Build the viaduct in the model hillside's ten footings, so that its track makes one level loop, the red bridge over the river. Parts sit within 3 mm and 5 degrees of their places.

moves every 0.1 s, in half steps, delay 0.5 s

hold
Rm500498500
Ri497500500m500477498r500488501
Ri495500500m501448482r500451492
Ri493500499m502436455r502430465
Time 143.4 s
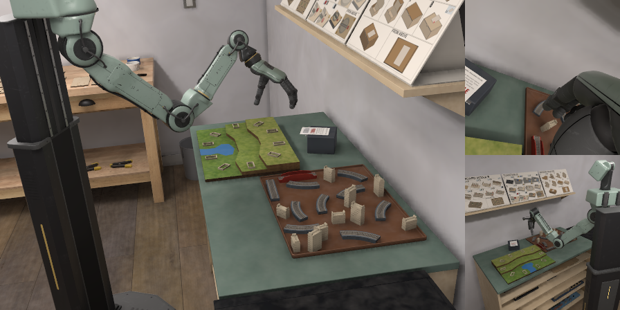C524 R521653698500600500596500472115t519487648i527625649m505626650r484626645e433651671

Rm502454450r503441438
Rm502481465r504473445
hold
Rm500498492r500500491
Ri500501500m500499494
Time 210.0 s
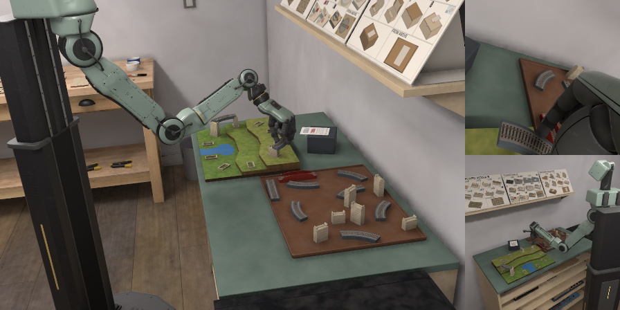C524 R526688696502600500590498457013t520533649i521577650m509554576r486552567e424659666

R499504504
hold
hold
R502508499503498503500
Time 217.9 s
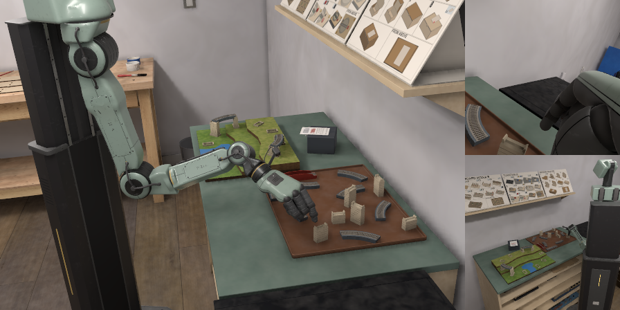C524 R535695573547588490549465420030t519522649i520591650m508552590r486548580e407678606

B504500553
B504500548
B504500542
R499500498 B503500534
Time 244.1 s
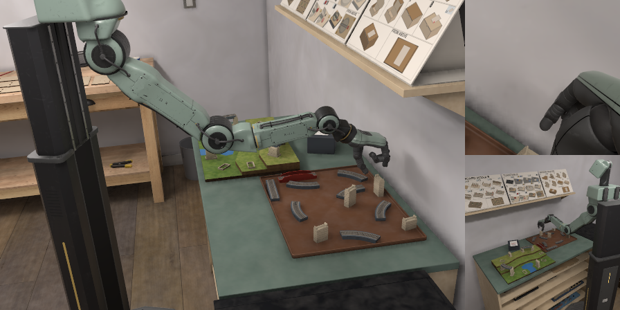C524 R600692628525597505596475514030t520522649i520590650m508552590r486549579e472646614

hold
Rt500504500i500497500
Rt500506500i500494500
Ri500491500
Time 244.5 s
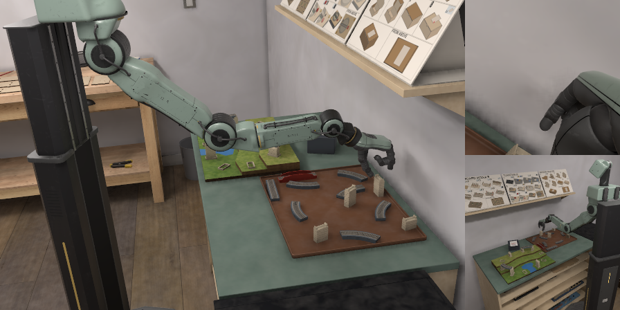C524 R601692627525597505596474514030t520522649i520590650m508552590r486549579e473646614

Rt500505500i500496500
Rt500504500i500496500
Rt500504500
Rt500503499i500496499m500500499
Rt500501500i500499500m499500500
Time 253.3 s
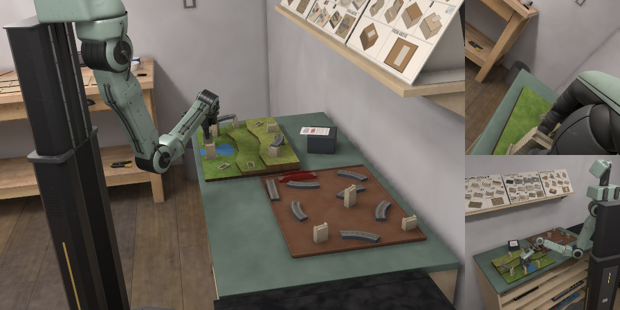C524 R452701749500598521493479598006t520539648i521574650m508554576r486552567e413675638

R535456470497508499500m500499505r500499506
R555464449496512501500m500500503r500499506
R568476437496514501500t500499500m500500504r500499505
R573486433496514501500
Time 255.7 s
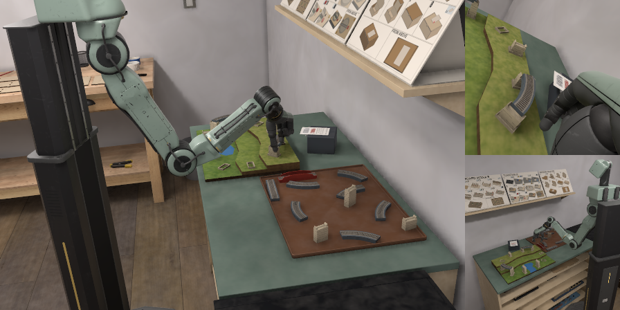C524 R526686675505600508544491589029t520522649i520590650m508553589r486548580e440669622

R563498421496514501500
R563498420496514501500
R563498420496514501500
R562498418496516501500
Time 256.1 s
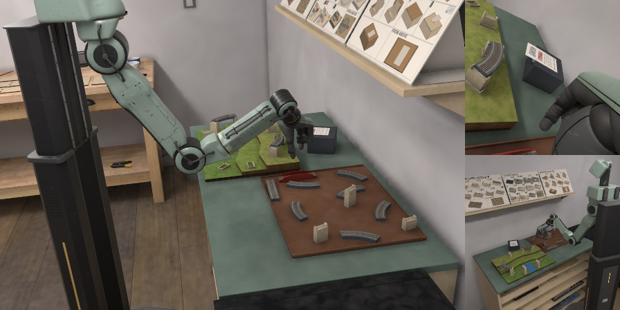C524 R541686657503600505554494584029t520522649i520590650m508553589r486548580e450665617

R560500418496516501500
R557506421496514501500
R553514427496514501500
R545520436497512499500
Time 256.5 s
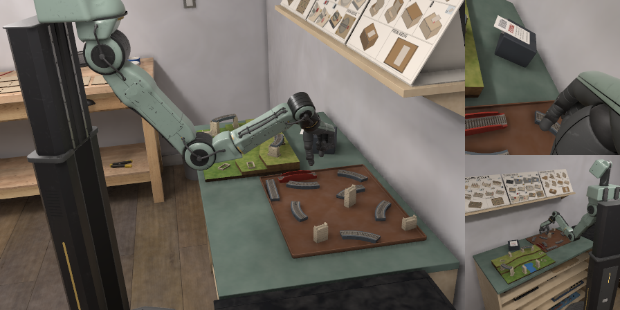C524 R555686639502600503563497577029t520522649i520590650m508553589r486548580e459658611

R531530457497508499500
R518534476
R506524492
hold
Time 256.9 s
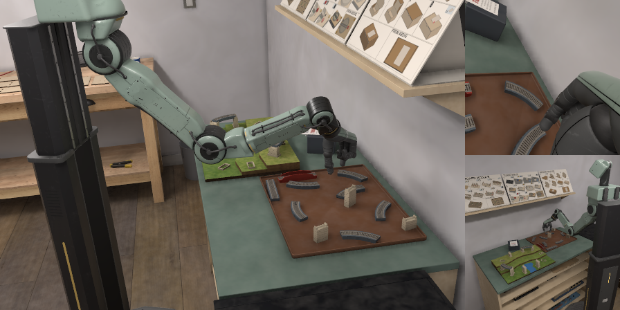C524 R568687621499600500572500570029t520522649i520590650m508553589r486548580e469650604

hold
hold
R503526501502502499500
R503548501
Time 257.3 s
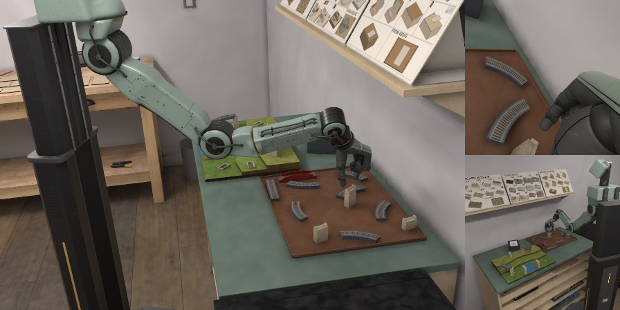C524 R574693612499600500575501566029t520522649i520590650m508553589r486548580e471646601

R500544500499502498500
R500526500
R498512501
hold
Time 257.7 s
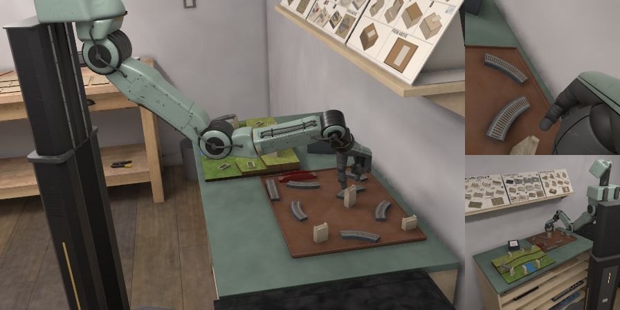C524 R575694613500600499575501566029t520522649i520590650m508553589r486548580e471647602

hold
hold
Rt500504500i500496500
Rt500506500i500494500
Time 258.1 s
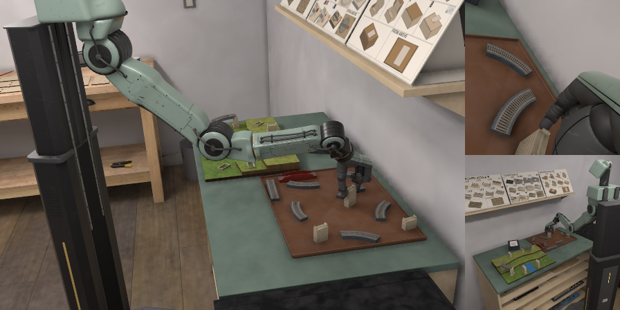C524 R575702613500600500576500565029t520522649i520590650m508553589r486548580e470648602

hold
Rt499505500i500494500
Rt499505500i500494500
Rt500501499i500498499
Rt501506498i501494498m500500499r500500499
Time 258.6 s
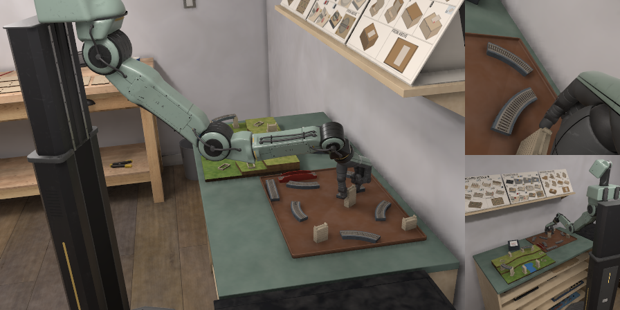C524 R575702613501600500576500565025t520526649i520587650m508553589r486548580e470648602

Rt501511497i501489497m500499496r500500496
Rt502514497i502487497
Rm500500496r500500496
Rt501512498m500500496r500500497
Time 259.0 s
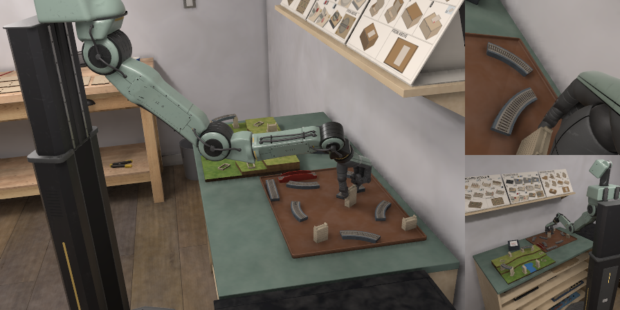C524 R575702613501600500576500565021t519528649i520583650m508553589r486548580e470648602

Rm500500496r500500497
Rm500500496r500501497
Rm500500496r500501497
hold
R500486500m500500497r500501497
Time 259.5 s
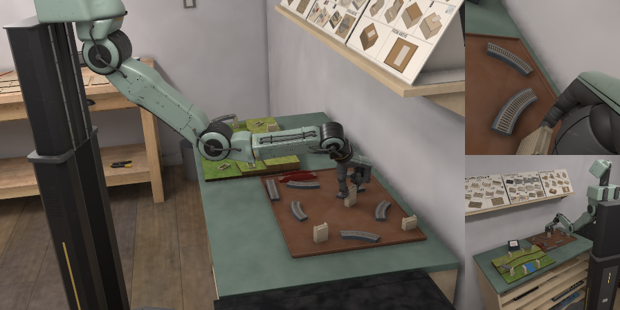C524 R575702613501600500576500565018t520530648i520582650m508552585r486548575e470648602

R499464503
R486446515m500501498r500501498
R464442532500498500500
R445452551501496502500m500502499r500502499
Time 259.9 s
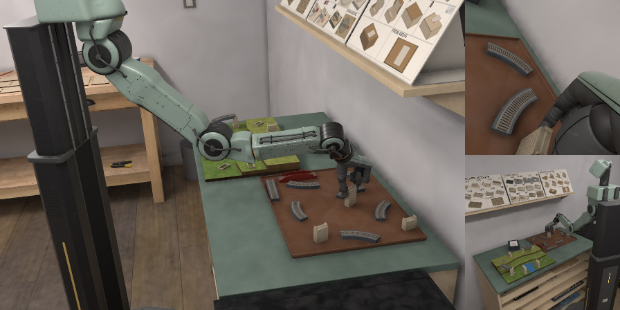C524 R575702613501600500576500565018t520529649i520582650m508552579r486549571e470648602

R431468561501496502500
R426482565501496502500
R424494566501496502500
R423500568501494502500
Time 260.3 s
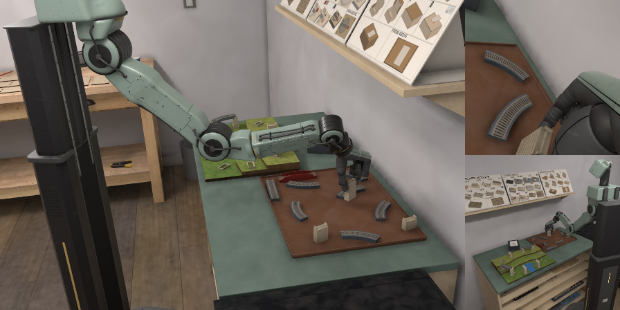C524 R572694615501600499576500565019t520530649i520582650m508553577r486550569e467651604

R422502566
R422502564501496502500
R420502565501496502500
R420502565501496502500
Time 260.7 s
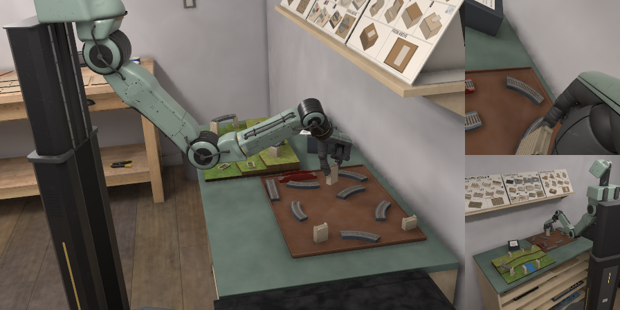C524 R557687628501600499574499567019t520530649i520582650m508554576r486552568e455661610

R419502563501494502500
R419502561501494502500
R419502561501496502500
R418504559501496502500
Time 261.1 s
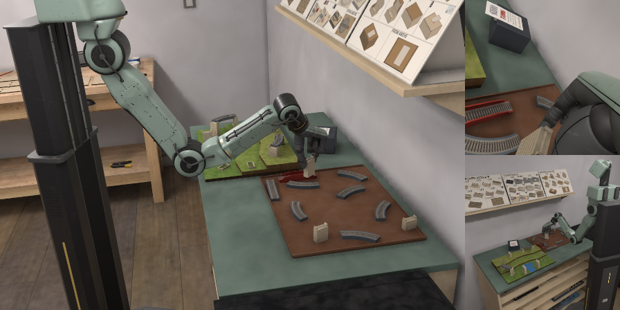C524 R540687643502600499572499569019t520530649i520582650m508554576r486552568e442669615

R418502559501496502500
R417502557499496503500
R417502557501494502500
R417502557
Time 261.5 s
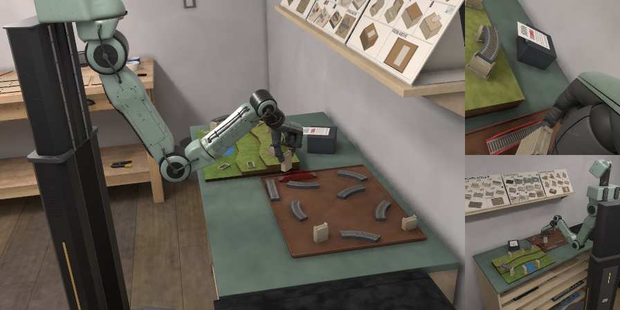C524 R522687657502600499570499572019t520530649i520582650m508554576r486552568e429674619

R419500555500496500500
R417502555500494500500
R416506553
R421514550501496502500
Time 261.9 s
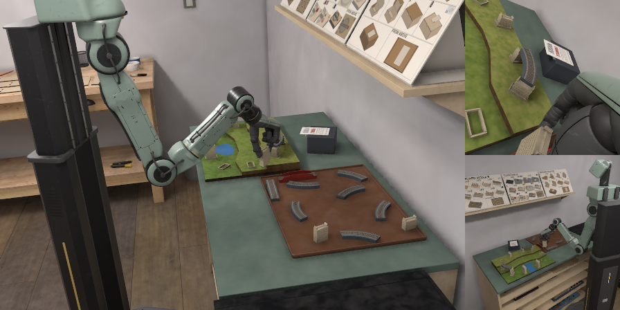C524 R503687670502600499568500574019t520530649i520582650m508554576r486552568e417678620

R430522543501496502500
R448528533
R469536520501498502500
R484532509
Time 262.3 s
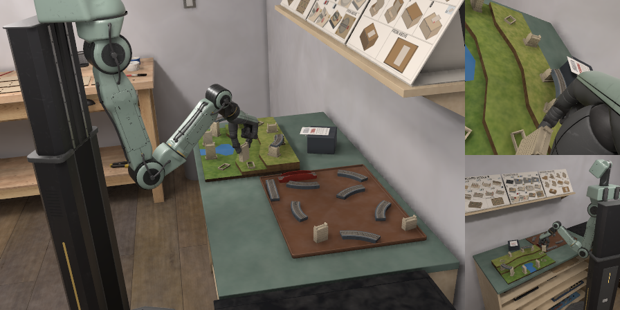C524 R485688682502600499565500576019t520530649i520582650m508554576r486552568e406679619

hold
hold
hold
hold
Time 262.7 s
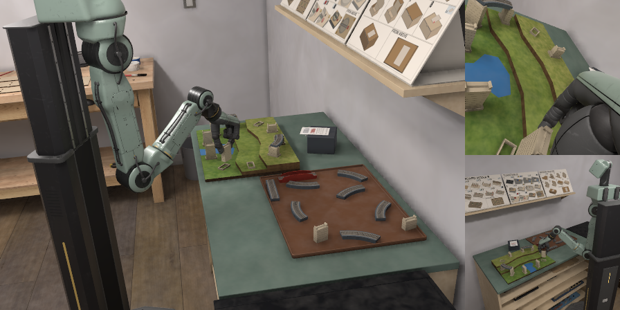C524 R471693691502600498564500577019t520530649i520582650m508554576r486552568e399680615

R500510500502500499500
R500518500
R500518500
R500514500
